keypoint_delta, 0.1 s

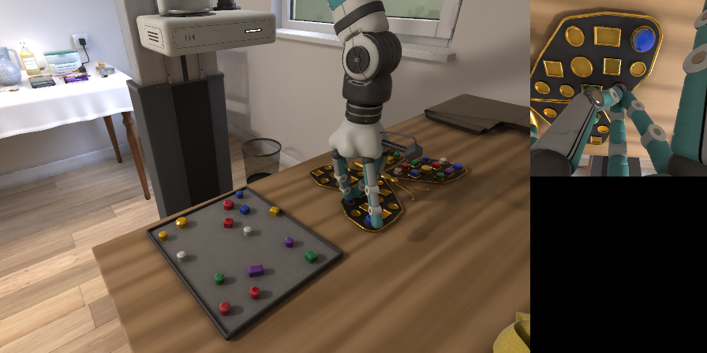R 165 347 520, 0 100 0, -98 0 20, 0, tips 0 -6 147, 110 -36 132, 6 6 151, -7 6 151, -113 -37 129. Camera 385, -1 52 86, 100 2 0

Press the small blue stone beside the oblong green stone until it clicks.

R500508500508500499491500503t500522485i498501502m483479485r517480483l505502505
